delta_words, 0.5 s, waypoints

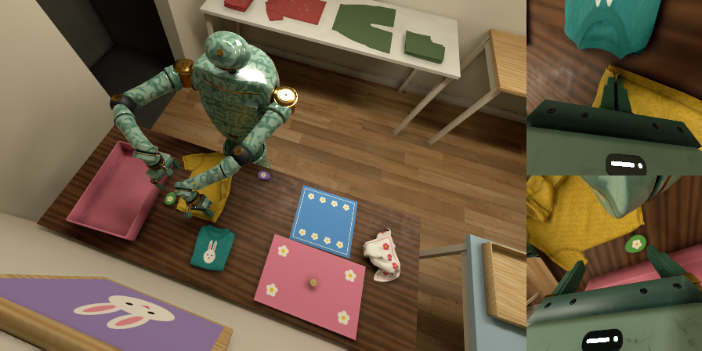R -382 956 428, 13 99 -6, -40 0 -92, 110. L -210 1095 294, 44 85 -30, -84 51 20, 3. Base. Camera 1124, 4 90 42, 100 -5 0

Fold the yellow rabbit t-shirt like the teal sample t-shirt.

R right 1 L left 4 near 3 cw 2 close 2 B500500500
